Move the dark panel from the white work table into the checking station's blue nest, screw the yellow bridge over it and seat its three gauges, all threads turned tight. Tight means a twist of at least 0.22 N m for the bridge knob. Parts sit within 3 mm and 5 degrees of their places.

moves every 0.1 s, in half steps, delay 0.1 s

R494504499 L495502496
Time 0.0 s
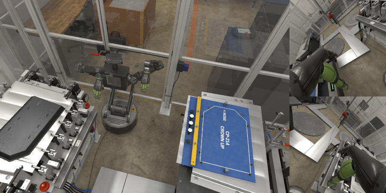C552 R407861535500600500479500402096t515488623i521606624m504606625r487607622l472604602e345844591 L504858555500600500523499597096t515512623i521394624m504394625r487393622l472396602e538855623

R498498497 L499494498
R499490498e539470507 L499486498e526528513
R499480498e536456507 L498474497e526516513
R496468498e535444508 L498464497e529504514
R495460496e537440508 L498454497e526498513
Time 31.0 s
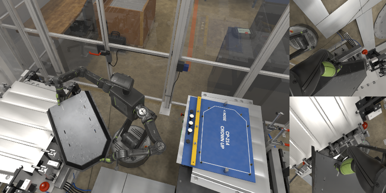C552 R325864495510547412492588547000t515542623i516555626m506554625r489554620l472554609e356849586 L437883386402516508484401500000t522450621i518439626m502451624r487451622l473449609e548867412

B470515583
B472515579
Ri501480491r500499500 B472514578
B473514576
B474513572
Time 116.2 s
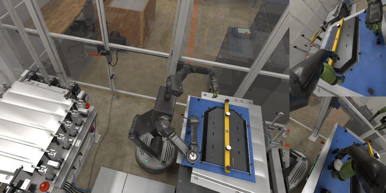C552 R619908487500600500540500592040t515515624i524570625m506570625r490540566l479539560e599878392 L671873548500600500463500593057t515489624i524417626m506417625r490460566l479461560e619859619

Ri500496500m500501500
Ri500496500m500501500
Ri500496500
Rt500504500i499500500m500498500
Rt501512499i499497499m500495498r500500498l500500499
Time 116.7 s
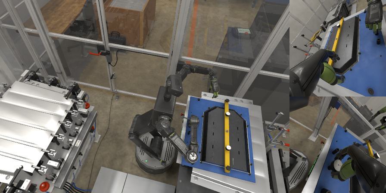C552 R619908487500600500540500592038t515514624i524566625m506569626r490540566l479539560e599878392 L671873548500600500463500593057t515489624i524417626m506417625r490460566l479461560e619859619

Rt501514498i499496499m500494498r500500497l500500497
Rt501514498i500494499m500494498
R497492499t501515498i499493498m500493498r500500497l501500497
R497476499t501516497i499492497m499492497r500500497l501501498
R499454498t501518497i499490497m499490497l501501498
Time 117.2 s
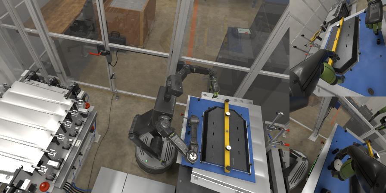C552 R619906487500600500540500592035t515517624i523566625m506568625r490540562l479540556e599877392 L671873548500600500463500593057t515489624i524417626m506417625r490460566l479461560e619859619

R503424498r500500497l500500498e519450504
R522412492t501521496i499489498m500490497l500500498e519440504
R559422484t501523495i498489497m500489496r500501497l500500498
R592444475t501525495i498488497m500488496l500501498
R611464470t501525494r500501498l500501498
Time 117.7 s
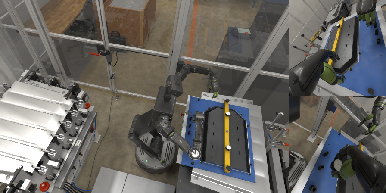C552 R631887485500600500540500592034t515517624i524565625m506567625r490540558l479540553e603865394 L671873548500600500463500593057t515489624i524417626m506417625r490460566l479461560e619859619

R617480468r499501498
R618488467t502525494l500501499
R615494469
R617498468499500498500r500502499
R617500468
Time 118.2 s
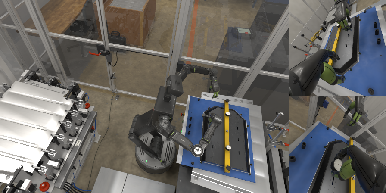C552 R663885476499600501540500592034t514518624i524566626m506568626r490542556l478542551e610864401 L671873548500600500463500593057t515489624i524417626m506417625r490460566l479461560e619859619

R617502468499500498500e537482554
R611506470e536478560
R604506472499500498500
R591508474
R568510480
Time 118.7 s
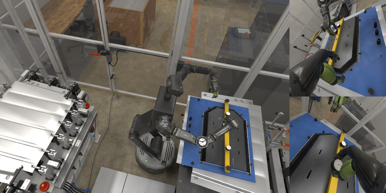C552 R693886469499600501539500592034t514518624i524566626m506568626r490543556l478542551e620859419 L671873548500600500463500593057t515489624i524417626m506417625r490460566l479461560e618859619

R546508485 L496496498
R522502492
R505498497
hold
hold
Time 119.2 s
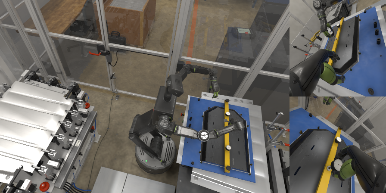C552 R700888467500600500539500592034t514518624i524566626m506568626r490543556l478542551e622856427 L671873548500600500463500593057t515489624i524417626m506417625r490460566l479461560e618859619

hold
hold
R499500498
R500504500500502500500
R500510500
R497514499500502500500
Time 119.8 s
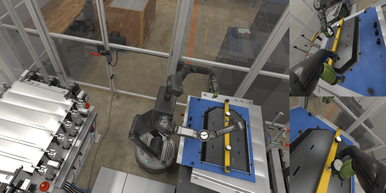C552 R700889467500600500540500591034t514518624i524566626m506568626r490543556l478542551e623857427 L671873548500600500463500593057t515489624i524417626m506417625r490460566l479461560e618859619

R496518498500502500500
R496522498500502500500
R496526498
R494530499t503524495i498487496
R494526499
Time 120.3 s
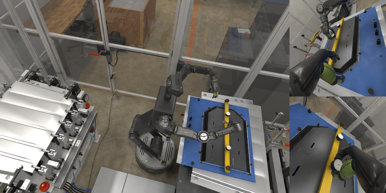C552 R700897467499600500542500591034t515518624i524566626m506568626r490543556l478542551e622861426 L671873548500600500463500593057t515489624i524417626m506417625r490460566l479461560e618859619

R496522498
R496516498
R496510501
hold
hold
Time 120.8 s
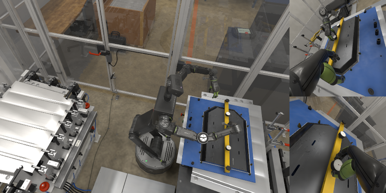C552 R700901467500600500542500591034t515517625i524565625m506567626r490543556l478542551e622864426 L671873548500600500463500593057t515489624i524417626m506417625r490460566l479461560e618859619

R496498498t502519496i498490497m500491497
R496496498t501506499i499497499m500497499
Rt500499500i500501500m500501500
Rt500497500i500503500m500503500
Rt500495500i500505500m500505500
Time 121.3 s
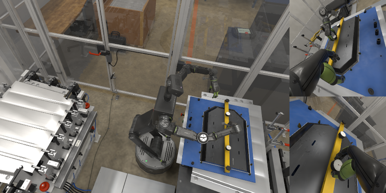C552 R700901467499600500542500591038t515515625i524567626m506569626r490543556l478542551e622864426 L671873548500600500463500593057t515489624i524417626m506417625r490460566l479461560e618859619

R496492498t500489499i500518499m500516499r500498504l501498502
R494470499500502500500t500493500i500515500m500513500r500499504l501497503
R488444496500504500500t500499500i500510500r500498507l500498505
R465416488499512498500e484470448
R439402479499520498500r500500504l500500503e469466417
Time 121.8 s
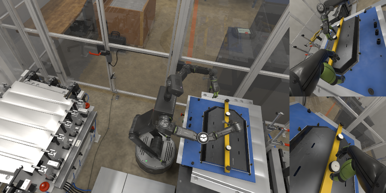C552 R697890466500600500545500589059t515509624i524583626m506583626r490541562l478539556e620860420 L671873549500600500463500593057t515489624i524417626m506417625r490460566l479461560e618859619

R412414468500522500500t500502500r500500502
R397438464503522501500r500500502l501500502
R386458462501524502500
R378468460501524502500r500500502l500500502
R391480466501520502500
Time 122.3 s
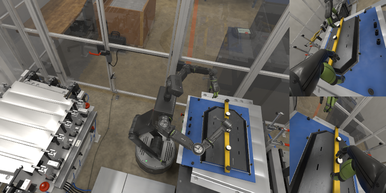C552 R670874457501600500563500577058t515511624i524583626m506583626r490541565l479539559e604857394 L671873548500600500463500593057t515489624i524417626m506417625r490460566l479461560e619859619

R416490473501516502500l500500501
R451498485
R483500492
hold
R500498500
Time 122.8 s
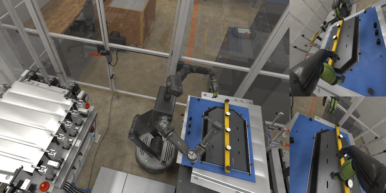C552 R659873454500600500569500573058t515511624i524583626m506583626r490541566l479539559e596858386 L671873548500600500463500593057t515489624i524417626m506417625r490460566l479461560e619859619

hold
hold
hold
R498498497
R498498497
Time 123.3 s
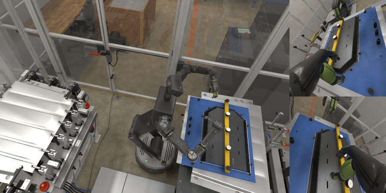C552 R659873454500600500568500573058t515511624i524583626m506583626r490541566l479539559e597858387 L671873548500600500463500593057t515489624i524417626m506417625r490460566l479461560e619859619

hold
hold
hold
hold
hold
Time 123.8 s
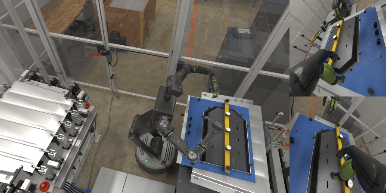C552 R659873454500600500568500573058t515511624i524583626m506583626r490541566l479539559e596858387 L671873548500600500463500593057t515489624i524417626m506417625r490460566l479461560e619859619

hold
hold
hold
hold
hold
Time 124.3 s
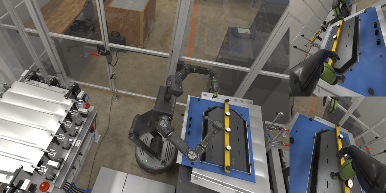C552 R659873454500600500568500573058t515511624i524583626m506583626r490541566l479539559e596858387 L671873548500600500463500593057t515489624i524417626m506417625r490460566l479461560e619859619

done
